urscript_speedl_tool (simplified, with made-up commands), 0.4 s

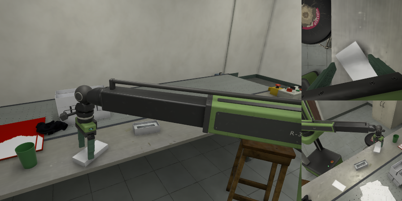R -282 513 655, -9 99 -7, -64 0 77, 92. Camera 560, 0 39 92, 100 0 0

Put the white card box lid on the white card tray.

speedl(in_tool([-0.039, 0.021, -0.003, 0.02, -0.18, -0.61]), a=5)
rq_move(42)
